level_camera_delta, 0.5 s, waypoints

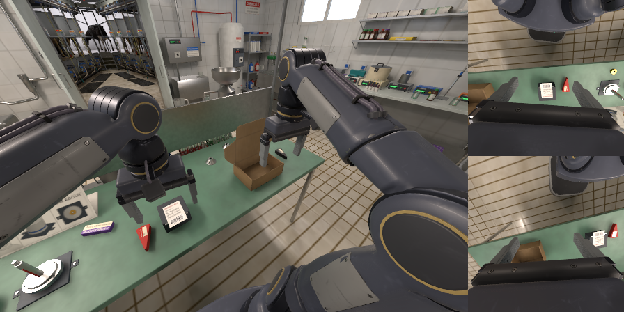R 135 274 358, 0 100 0, -91 0 -42, 110. L -153 310 215, 0 100 0, -91 0 -42, 110. Base. Camera 1544, 0 61 80, 100 0 0

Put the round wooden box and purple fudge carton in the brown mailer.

R498500501500500500500 L498500500500500500500 B528644549
